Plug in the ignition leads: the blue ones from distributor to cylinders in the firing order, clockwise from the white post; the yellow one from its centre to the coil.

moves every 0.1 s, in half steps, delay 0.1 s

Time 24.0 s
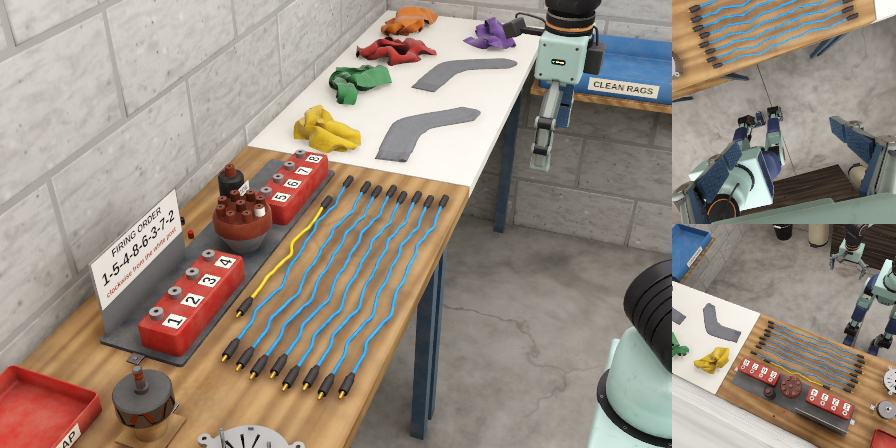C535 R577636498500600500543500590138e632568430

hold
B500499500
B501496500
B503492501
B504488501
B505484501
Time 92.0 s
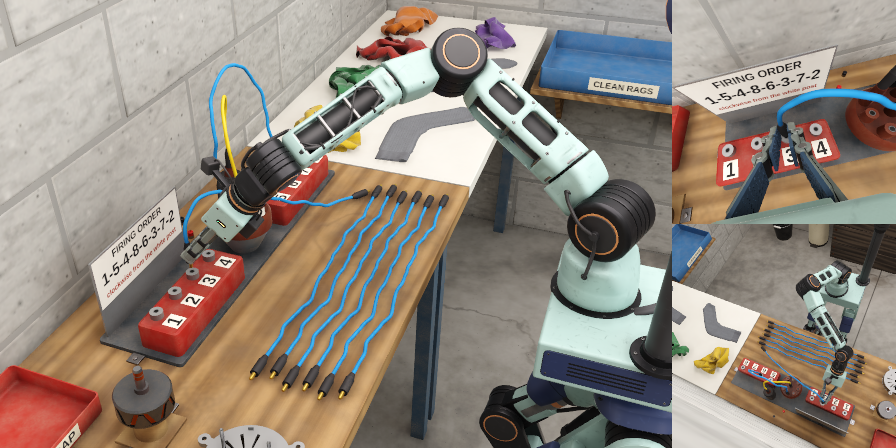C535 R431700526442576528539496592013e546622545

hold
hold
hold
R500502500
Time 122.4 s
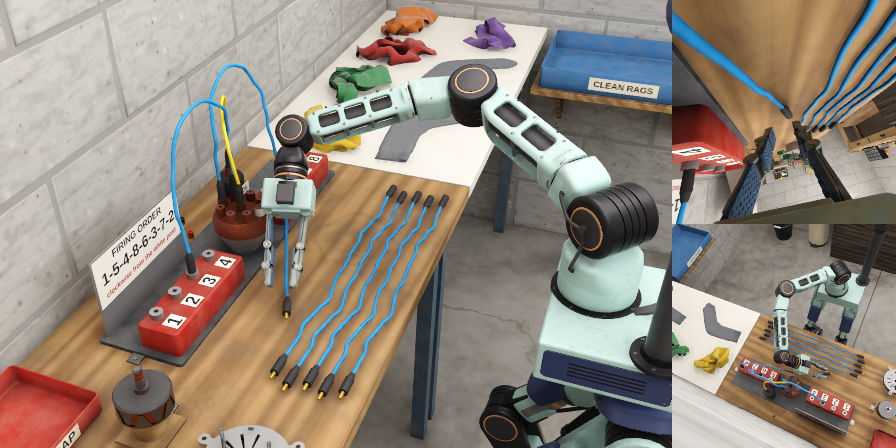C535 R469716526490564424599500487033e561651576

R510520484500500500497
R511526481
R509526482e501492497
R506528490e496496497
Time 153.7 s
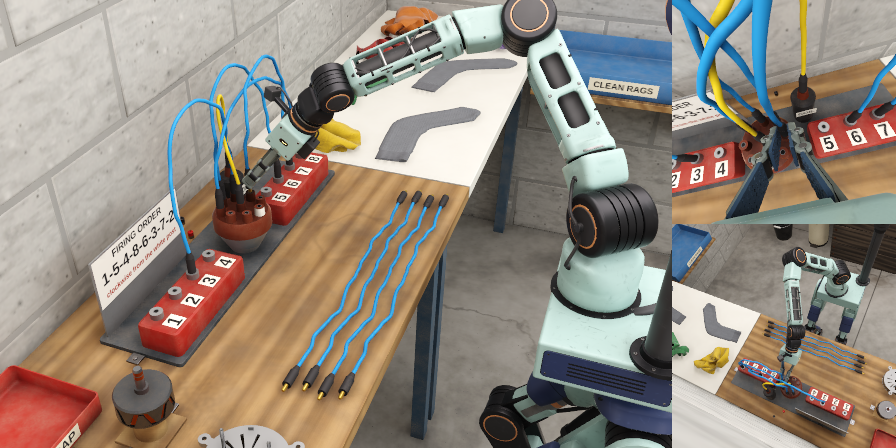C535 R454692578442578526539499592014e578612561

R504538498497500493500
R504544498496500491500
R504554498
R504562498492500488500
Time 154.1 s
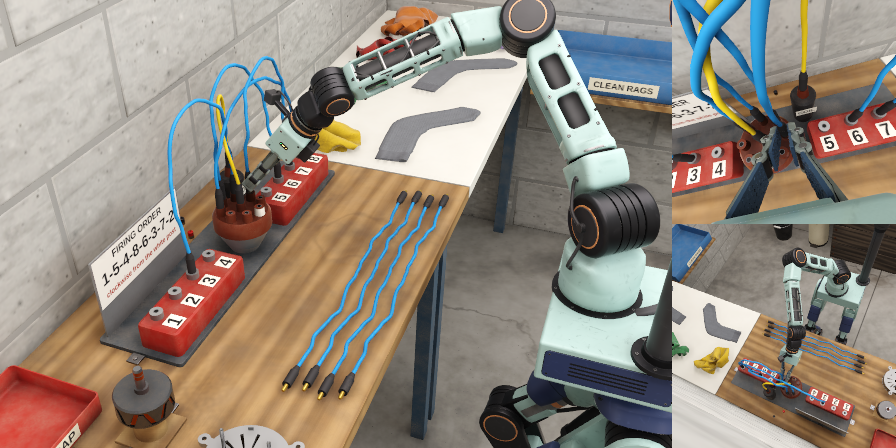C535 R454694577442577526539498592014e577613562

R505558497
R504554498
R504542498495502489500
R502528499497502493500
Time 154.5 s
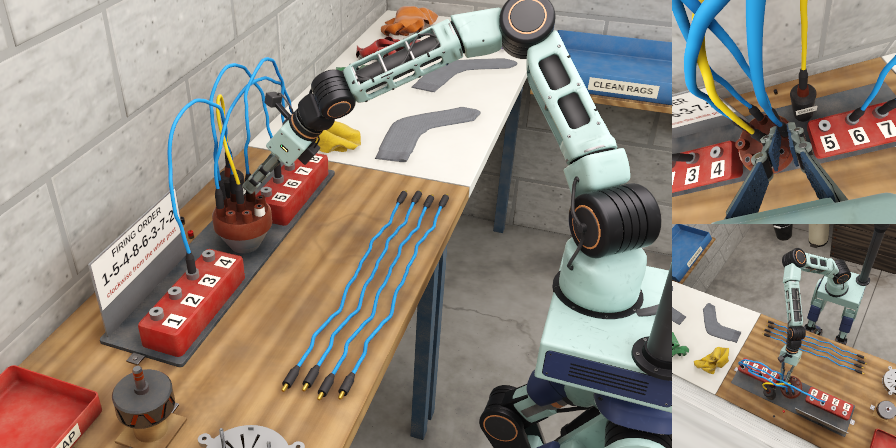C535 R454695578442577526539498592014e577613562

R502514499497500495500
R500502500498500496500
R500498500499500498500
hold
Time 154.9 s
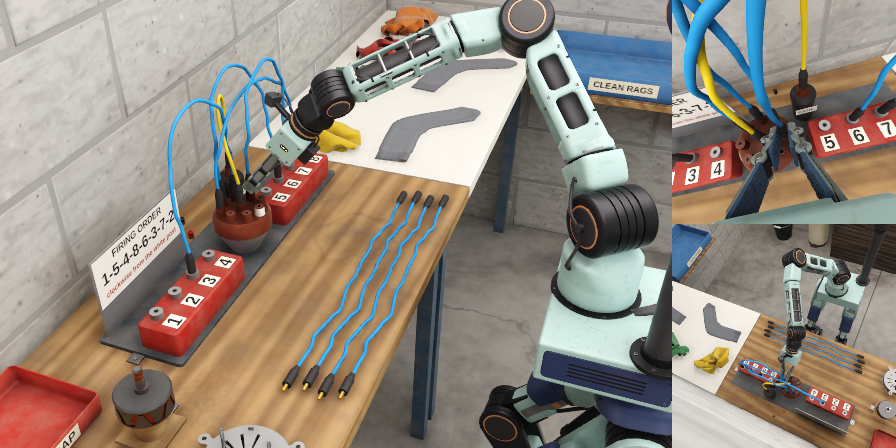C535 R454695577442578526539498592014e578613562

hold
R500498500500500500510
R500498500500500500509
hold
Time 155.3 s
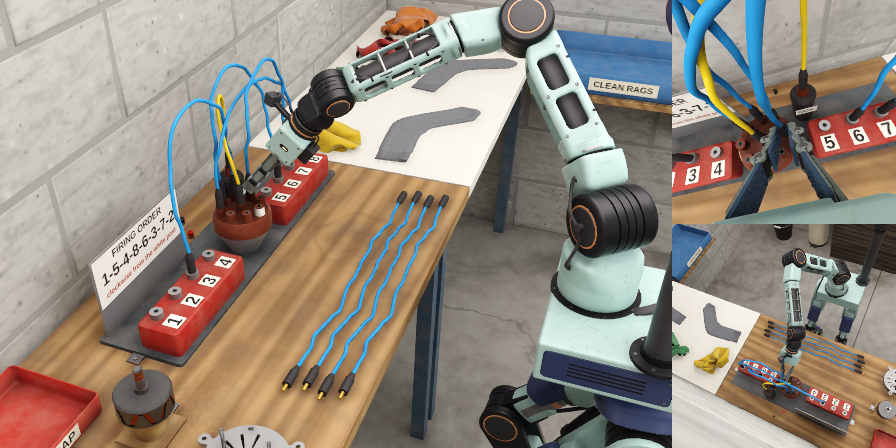C535 R454695578442578526539499592024e578612562

hold
R507500497499502498500
R520496491497502499500
R534494482495504498500
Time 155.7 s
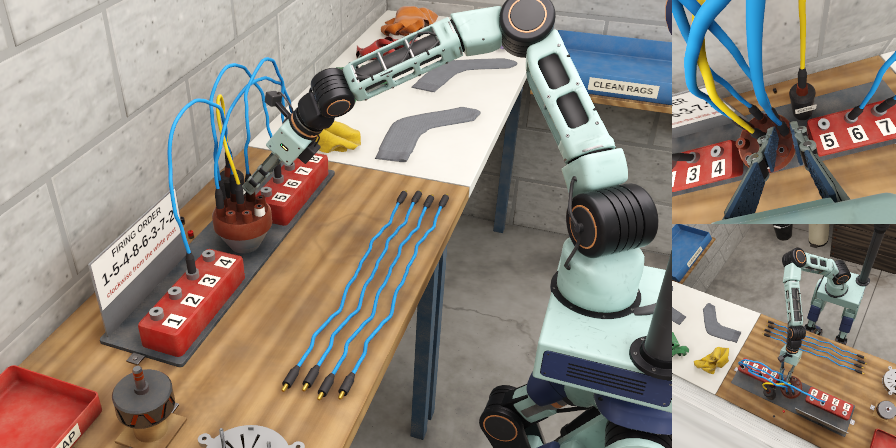C535 R455695577443578526540499592023e578612562

R545492474488508494500
R543494460482512491500
R532500452479516488500
R518506445476518487500
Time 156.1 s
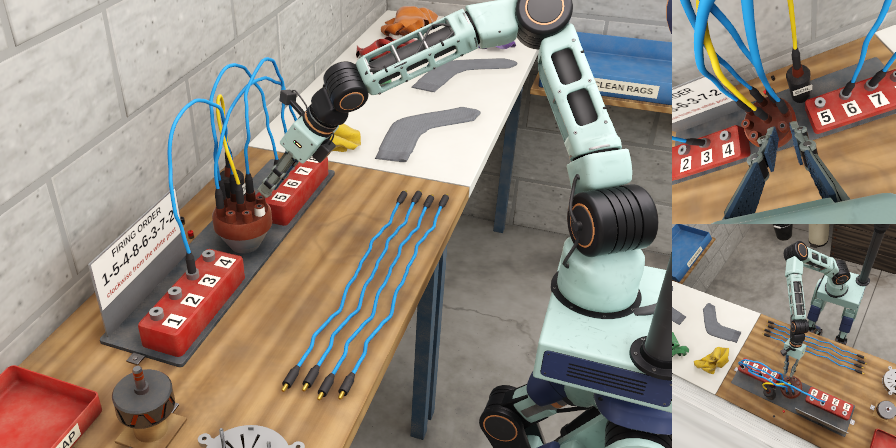C535 R465693569449584521548507588023e583608559

R508508443473520486500
R506510442471520485500
R506510442471520485500
R506508442471520485503
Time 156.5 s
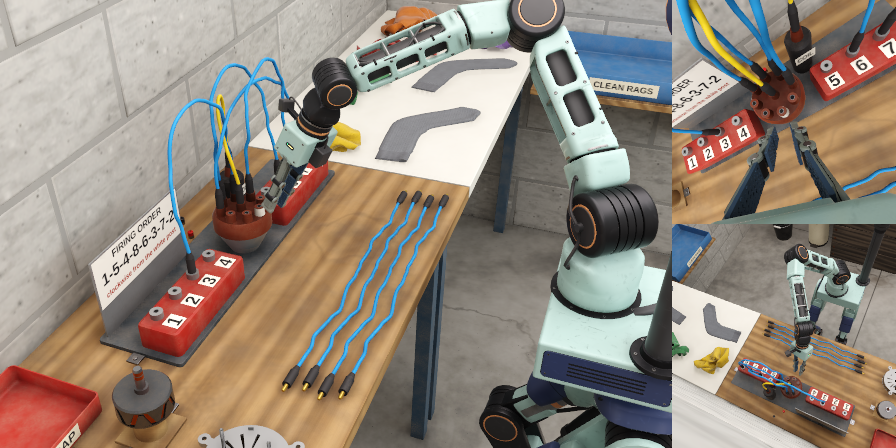C535 R467695556461592509562519576023e578610559

R504508443473520486500
R505510445473520486500
R507508444472520487500
R506508442472520487500
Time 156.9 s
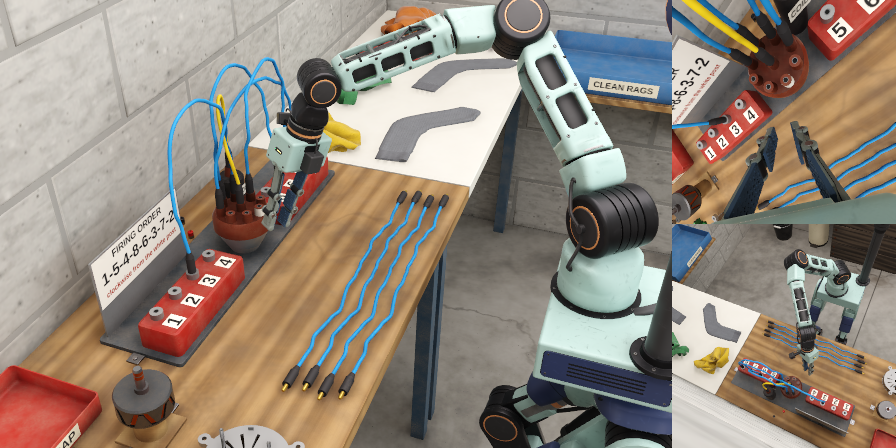C535 R468697545470595497573525563026e574612559

R506508442472520487500
R504508443473520486500
R506508442473520486500
R506512438471520485500
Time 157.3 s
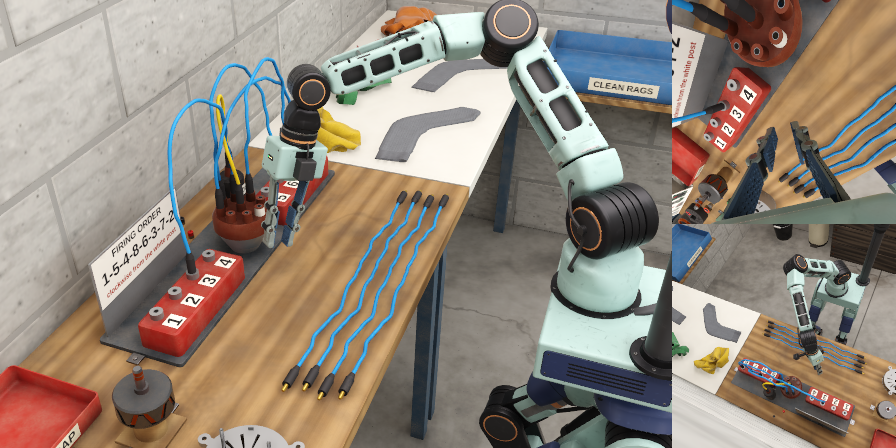C535 R469698532478596481585529545026e570615560

R506512438472520487500
R507514435472520487500
R507516430472520487500
R505516431473520486500
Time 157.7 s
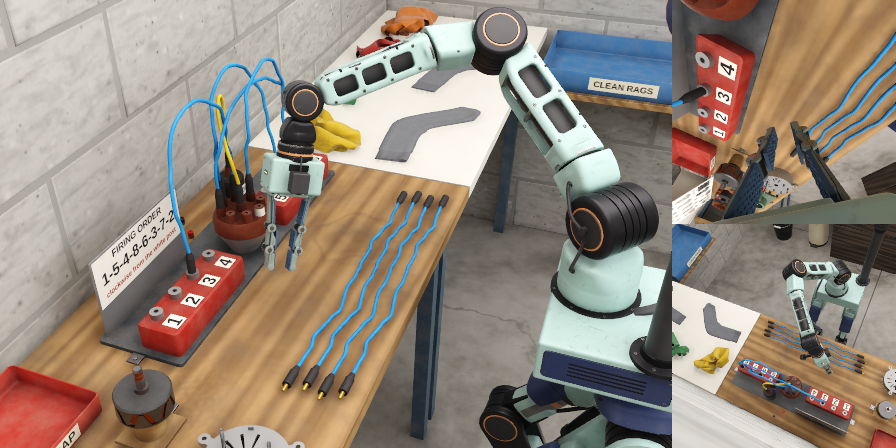C535 R470701518483592463593527525026e566619562

R506516429473522486500
R508518428472522487500
R505516431472520487500
R505516431472520487500
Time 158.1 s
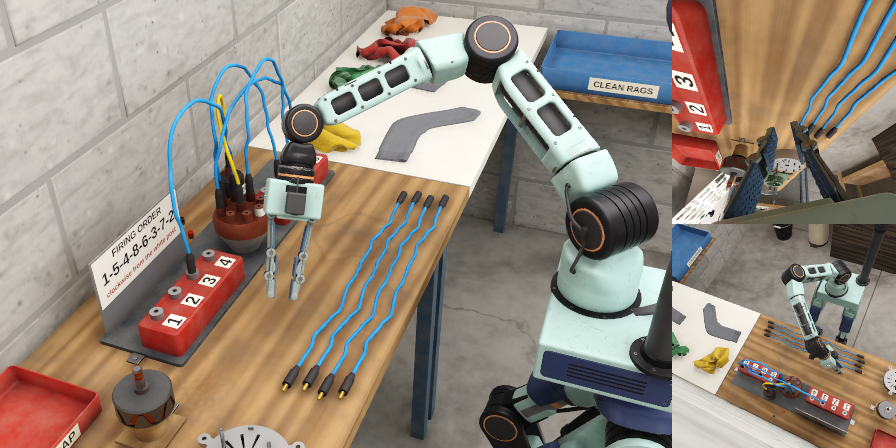C535 R471705500486583446598519502026e562625564

R507516430472520487500
R508518432472520487500
R504520438474520488500
R505526449477518489500
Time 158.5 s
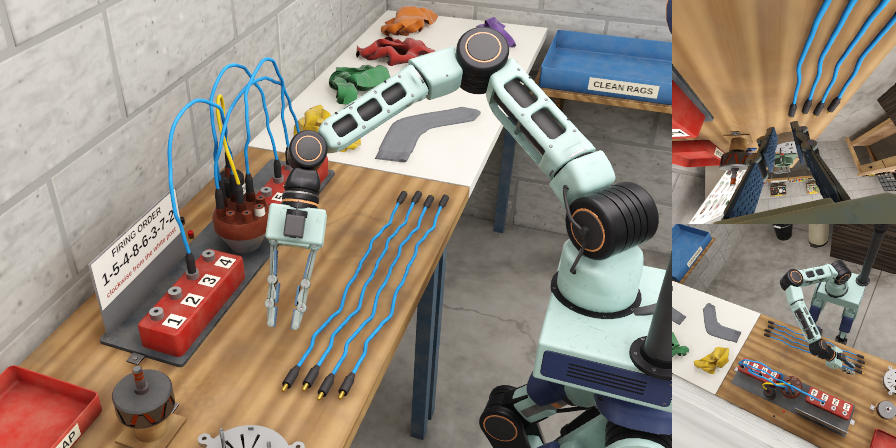C535 R472709485484572432598507484026e560631566

R503530465481514492500e492544519
R500528482487508495500e496542520
R499524494492506497500
R502514499
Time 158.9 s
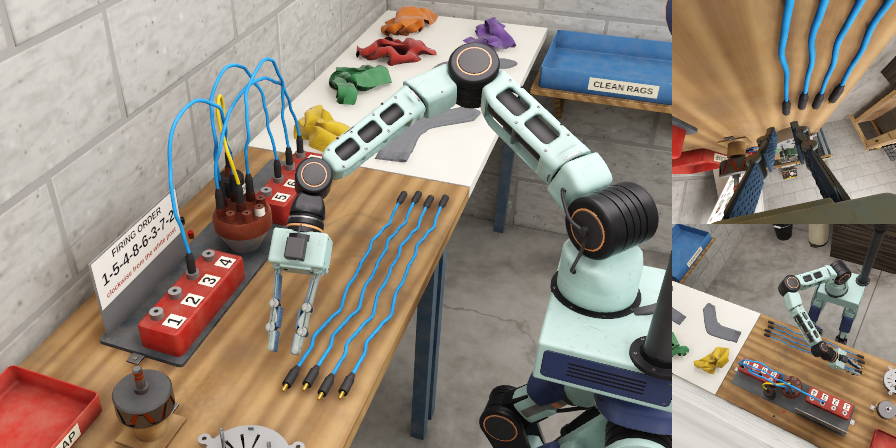C535 R473715480482565426597500476026e558639570

R500506500
hold
hold
hold
R504504494500508500500
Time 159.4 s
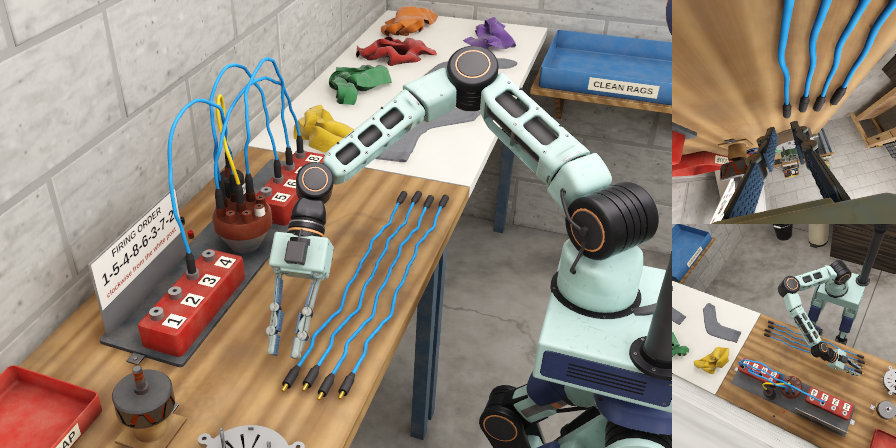C535 R473716480481564426597500476026e558640570

R509510487500516500496
R511512486500520500500
R510514489500520500500
R506520493500512500500
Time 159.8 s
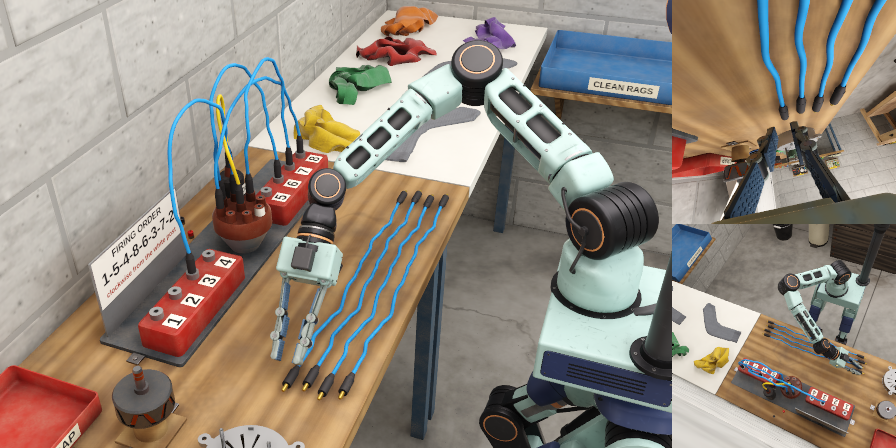C535 R474718478473564429594500465022e561636569

R503524496
R499530498
R500530500
R500520500
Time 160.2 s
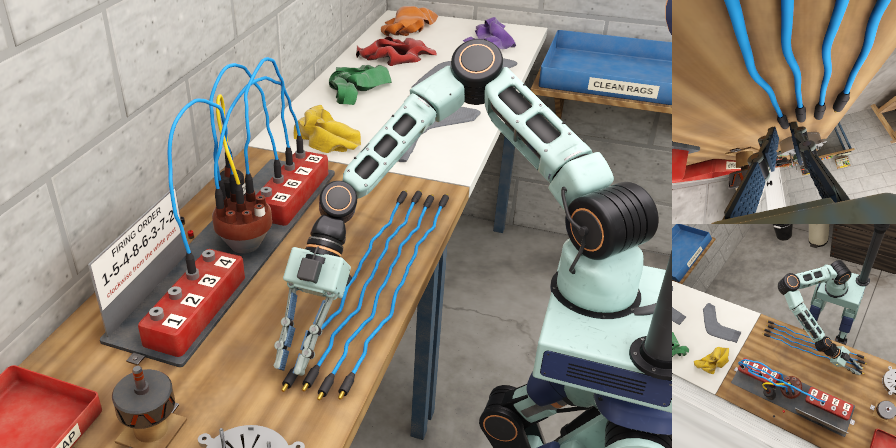C535 R475724477470564429592500462022e559638570

R500510500
hold
hold
R500504500500500500490
R500504500500500500490
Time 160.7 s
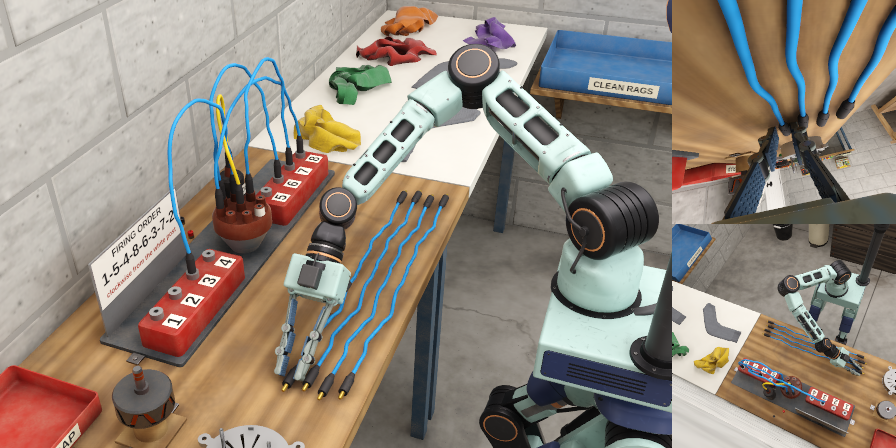C535 R475725477470564429592500461022e559639570

R500504500502500499490
R498504501502500499484
hold
hold
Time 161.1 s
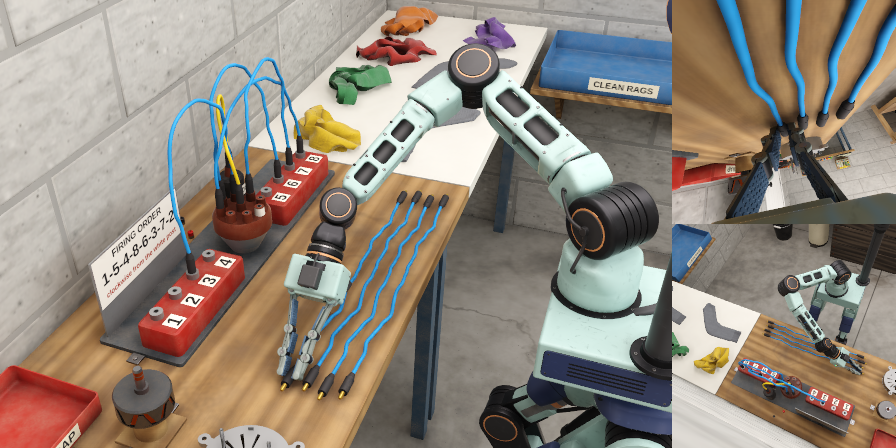C535 R475726477470564429592500462014e559639570

hold
hold
R500496500503498501500
R500484500508494503500
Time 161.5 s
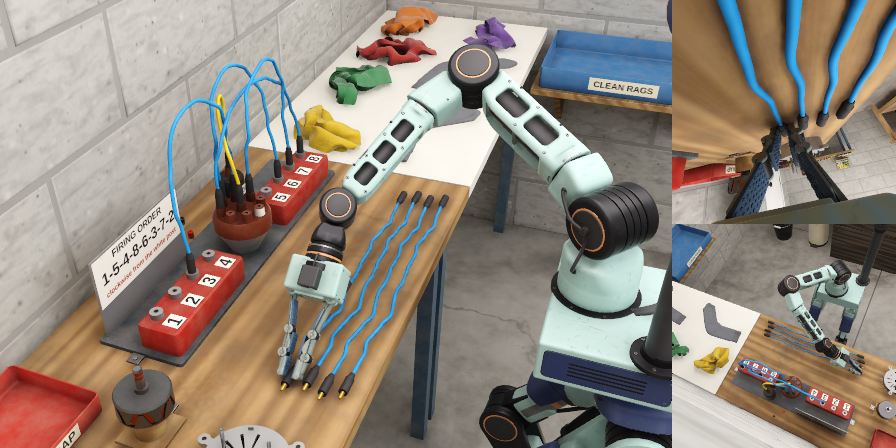C535 R475726477470564429592500462013e559639570

R500464500516488506500
R498452501522484509500
R496452506526482512500
R494458516526480512500
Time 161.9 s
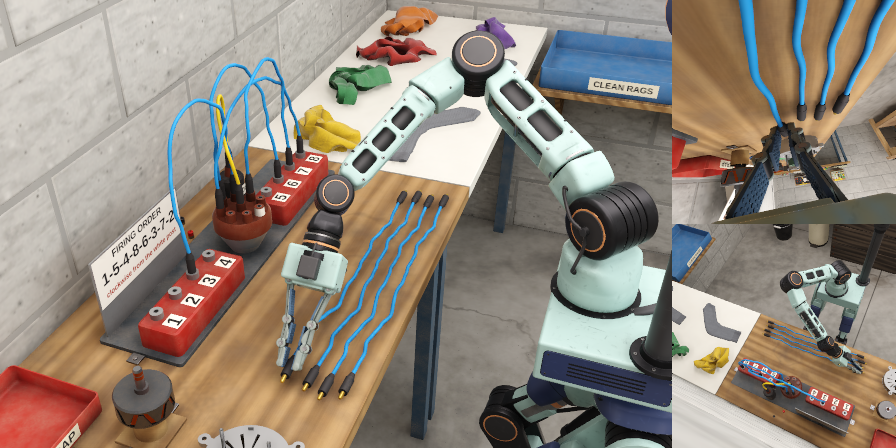C535 R475718477473572436595510471013e560626562

R489468527526478512500
R484480536527480511500
R479486541528480513500
R480488542528480513500
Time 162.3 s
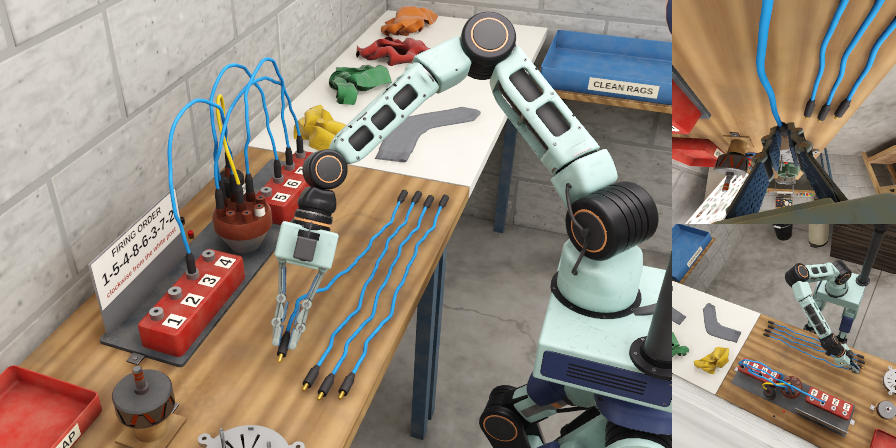C535 R473712483475580446597522487013e560619558

R481488544527480511500
R481488544528480513500
R480488542528480513500
R480488542528480513500
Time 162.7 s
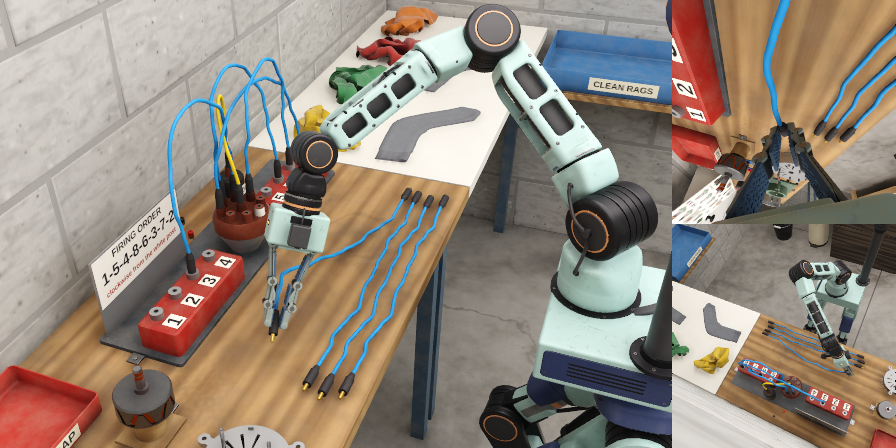C535 R468709493474589462594532511013e561613552

R480488542528480513500
R481486544528480513500
R482486542527480511500
R480488542528478513500
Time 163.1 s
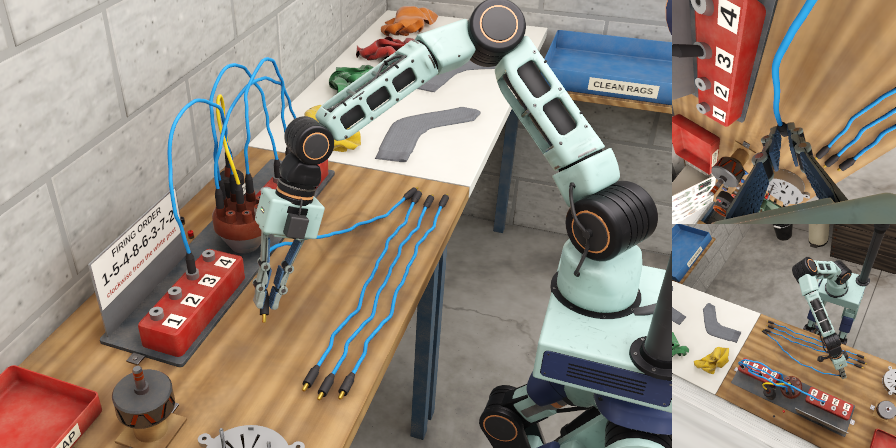C535 R464706503470592476587536532013e561610548

R478488543528480513500
R481486544528480513500
R480486542528480513500
R480486542528480513500
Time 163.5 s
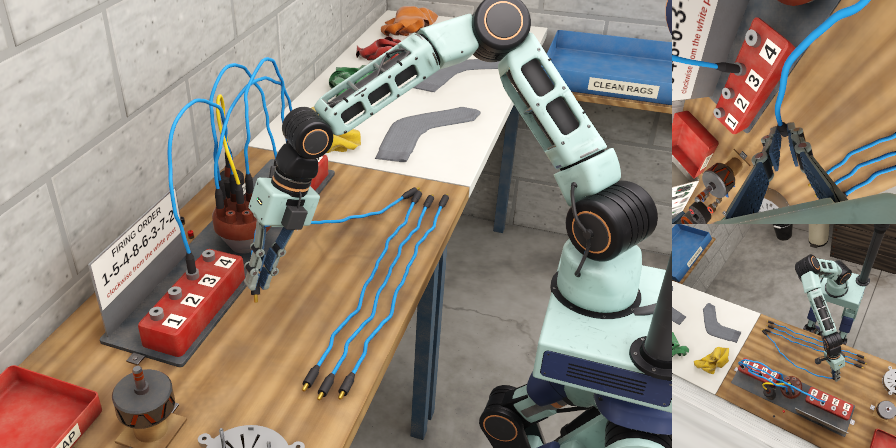C535 R460703511465593489579536551013e562607545

R480488542528480513500
R480486542527480514500
R480486542527480514500e510492498
R483486543527480511500e509498505
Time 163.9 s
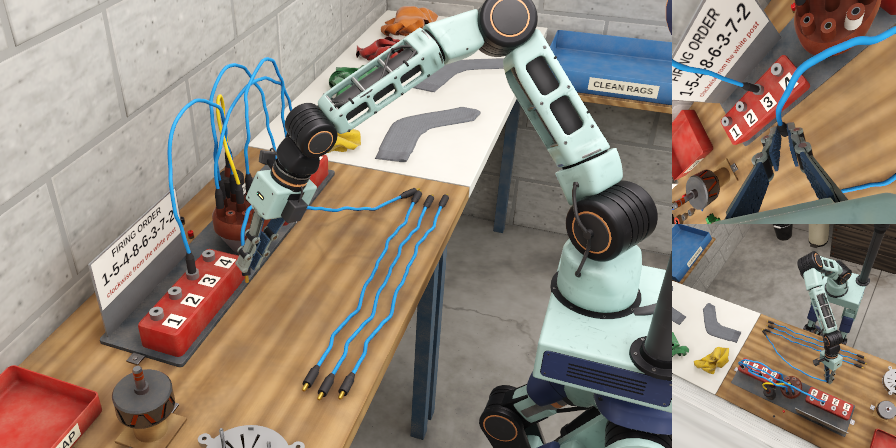C535 R455700522455589504564529571013e564604543

R480488542527480511500e508500507
R478488542528480513500e505496502
R471490542527482514500e500502504
R463492539523484511500e491516518
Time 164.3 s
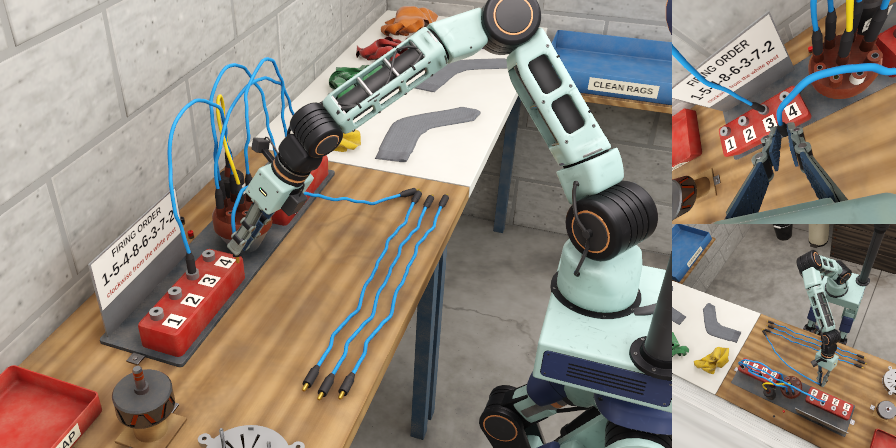C535 R450697531446583514550518585013e565605544

R449500537519486508500e476534525
R444506531517488508500e467544529
R452512520512492506500e470540521
R468514513506496504500
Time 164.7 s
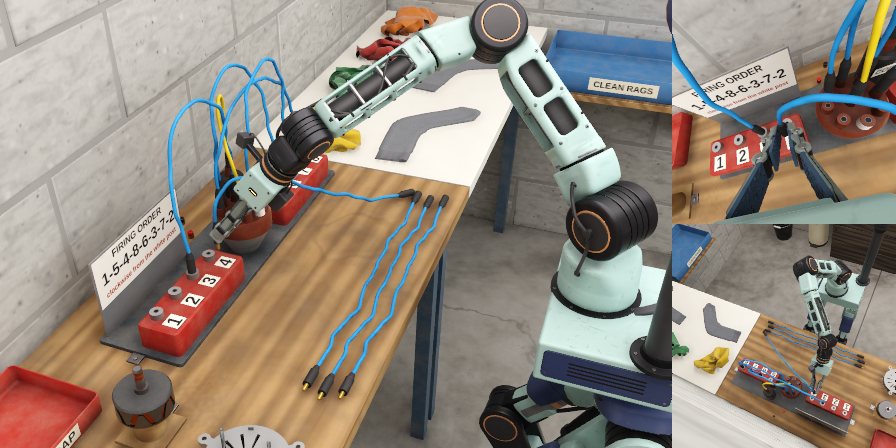C535 R441697538440578519541509591013e561611549

R483514506
R495510503
hold
hold
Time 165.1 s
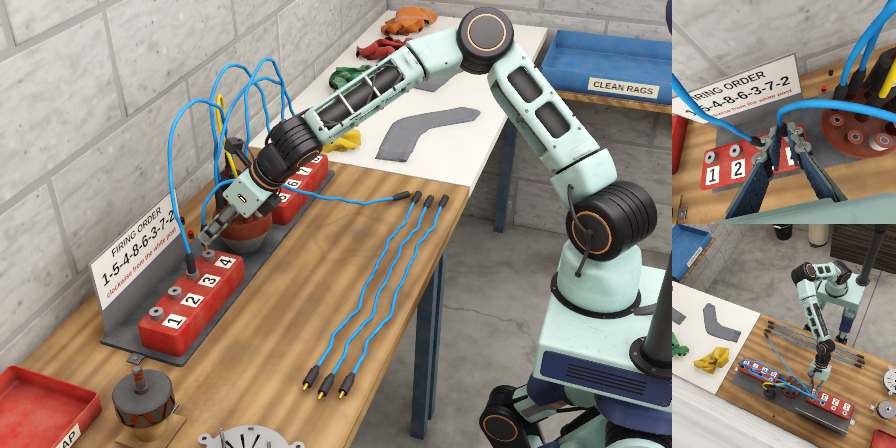C535 R436700540438576520539507592013e557615550

R500500500
hold
R500500500502500499500
R500502500510500498500e490506498
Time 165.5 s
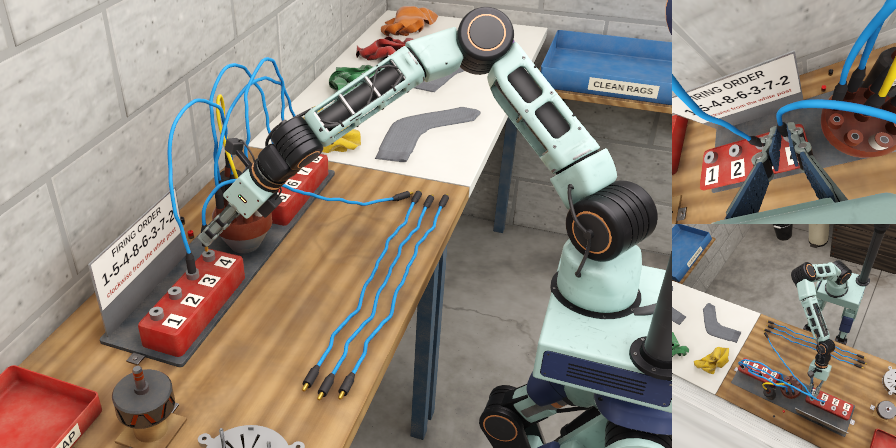C535 R436700540438576520539508592013e557615550

R500504500517500494500e483512497
R501508497514500496500
R501510497
R500512500
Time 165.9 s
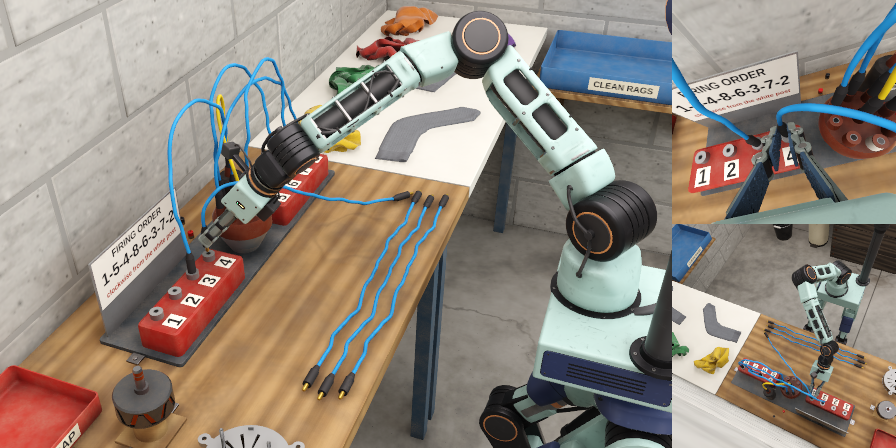C535 R437702540440576527539498592013e555617549

R500516500499500498500
R500520500e492516511
R502528499500500496500e490526516
R502538499497500493500e489530519
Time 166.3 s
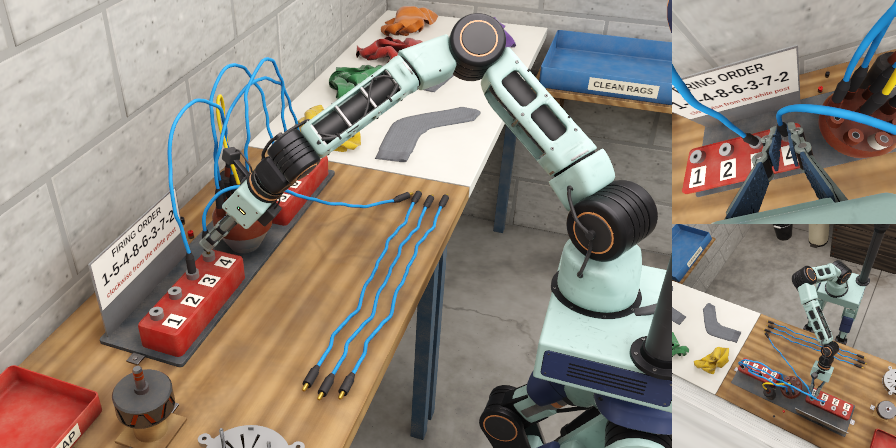C535 R437704540440576527539498592013e553619551

R502542499496500491500e486532518
R502554499495500489500
R504562500497500488500
R504556500
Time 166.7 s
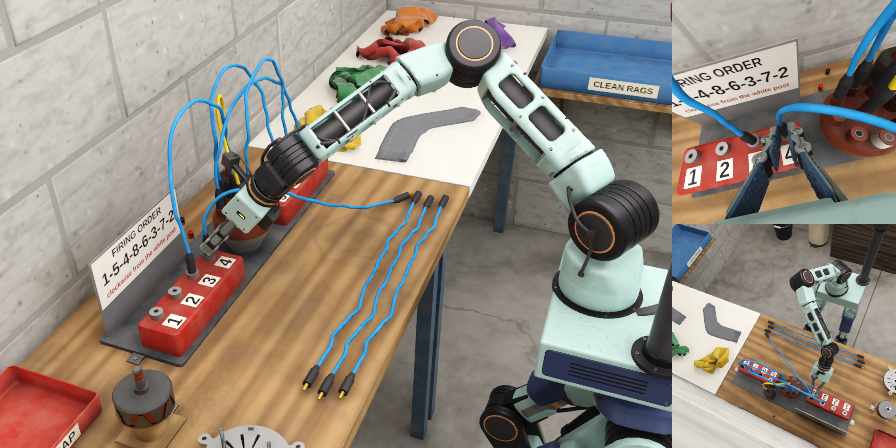C535 R437706540441576527539498592013e552622553

hold
R502542499496498491500
R502528499497498493500
R500514500498500496500
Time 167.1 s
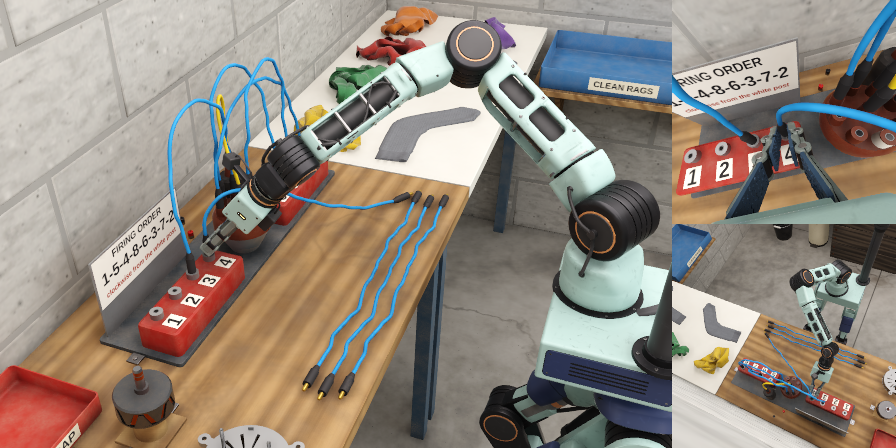C535 R437706540441576527539498592013e553622553

R500502500500500500500
R500500500
hold
hold
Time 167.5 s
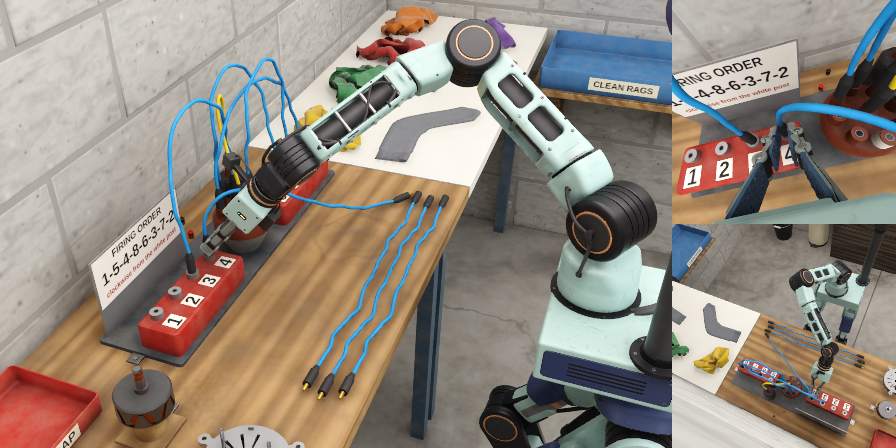C535 R437706540441576527539498592013e553621553

R500500500500500500510
hold
hold
hold
R505498497
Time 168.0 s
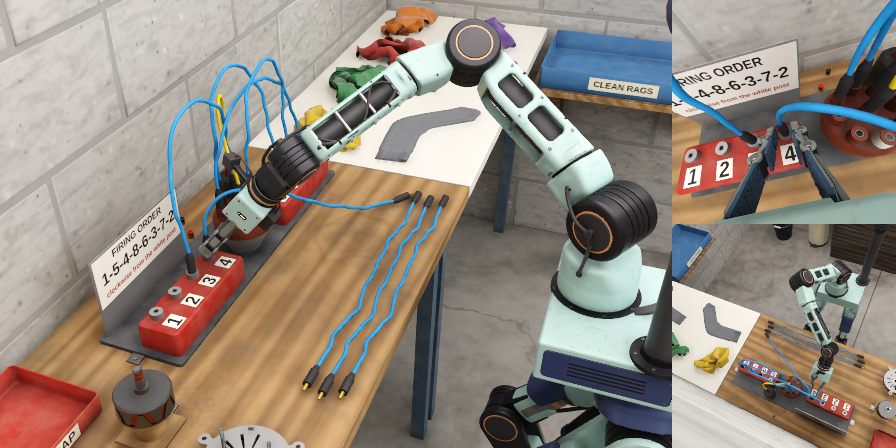C535 R437706540441576527539498592024e553621553

R519494493499498498500
R536490492501496493500
R554490492500494487500
R563488501502492481506
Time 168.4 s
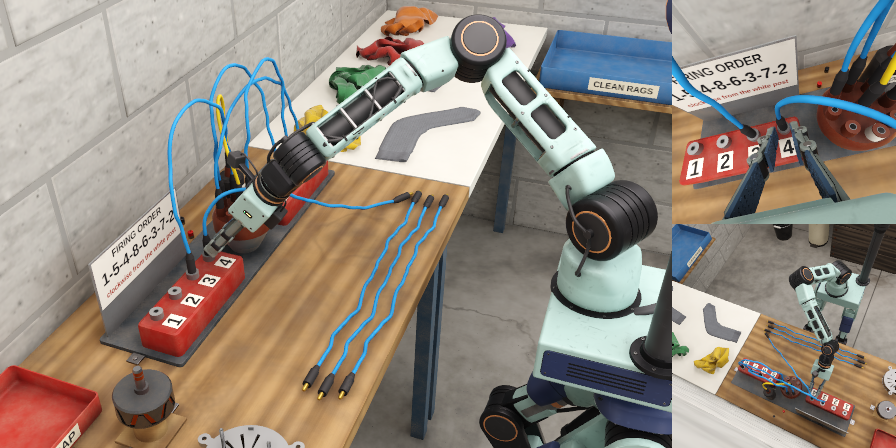C535 R442704538443578526537496593024e558617554

R564488518501490475500
R560490534502488471512
R556492544503486468500
R554492545503484465506
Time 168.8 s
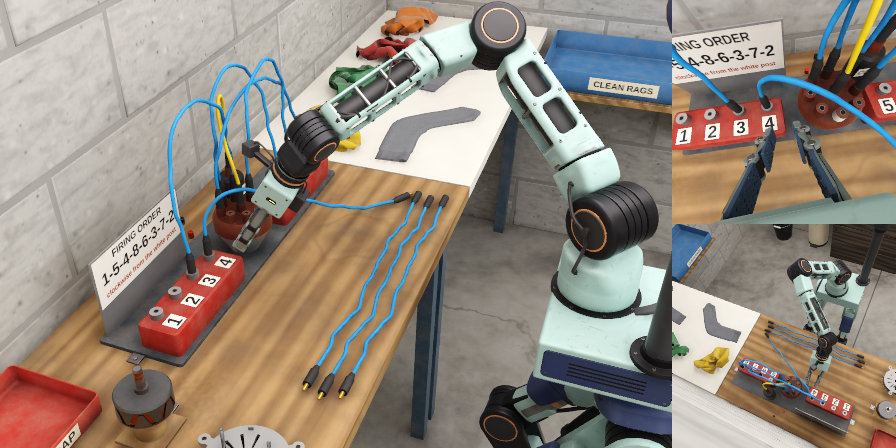C535 R454702542454586523529490595035e564615556

R554492545503484465500
R555490547503484465506
R556490549503486465500
R556490549503486465507
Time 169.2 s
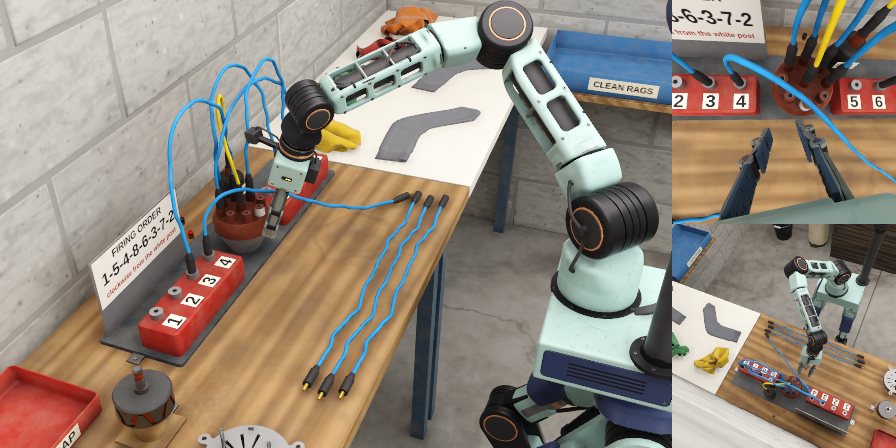C535 R466700552474594521514482597047e567616560

R555492547503486465500
R553492548502486466507
R553490548503486465500
R556494549504486467504
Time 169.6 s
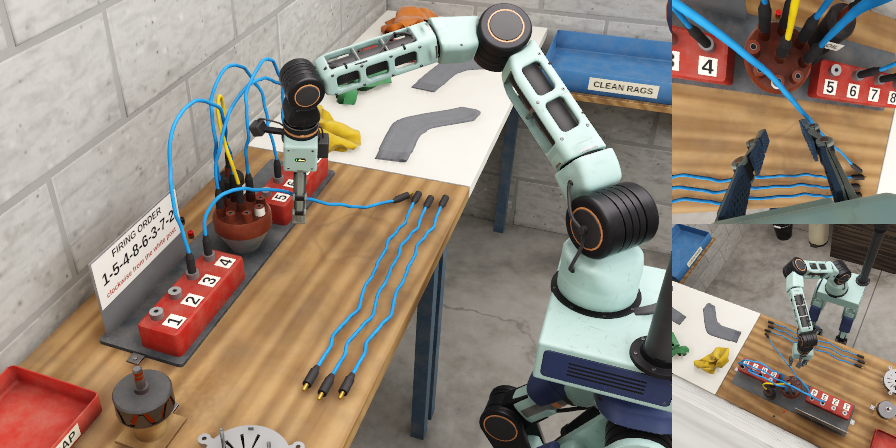C535 R479698562496598521498479598060e567618561

R559498550504484467500
R561504555504484467500
R565512558503486465500
R565516558504486467500
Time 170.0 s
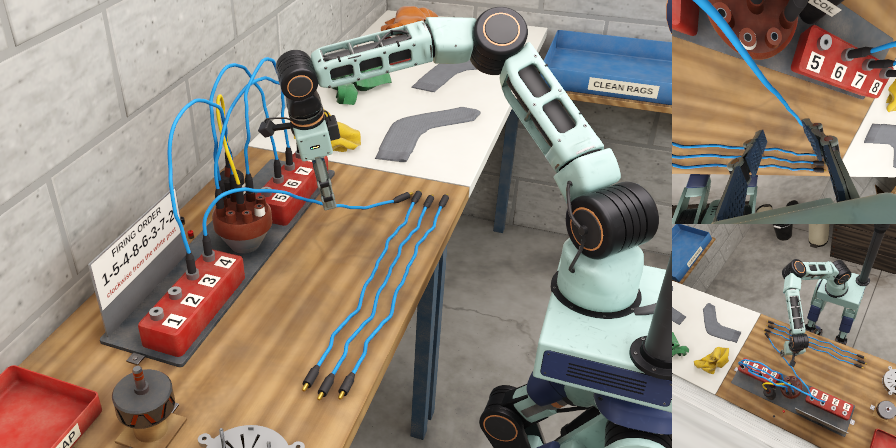C535 R492697573517595524481479596064e566620562

R568518559506486466500
R568518559504486467500
R565518558504484467500
R568518561503484465500
